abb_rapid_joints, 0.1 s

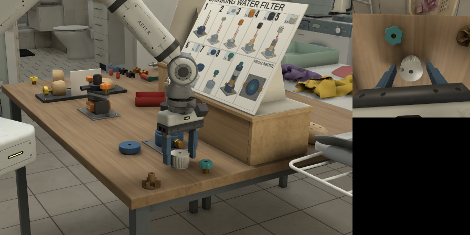R joints -35 42 97 0 42 -124, 521 329 25, -1 0 -100, -35 -94 1, 69. Torso joints 457. Base. Camera 1132 -684 496, -50 81 -30, 85 53 1
MoveAbsJ [-35.4,41.8,96.6,0.3,42.1,-124.1], vmax, fine, tool0;
g_MoveTo 68.6;
Set_torso [457.4];
Set_base [0.0,0.0,0.0];

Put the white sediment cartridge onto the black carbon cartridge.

MoveAbsJ [-35.4,41.9,96.6,0.6,42.0,-124.4], vmax, fine, tool0;
g_MoveTo 36.6;
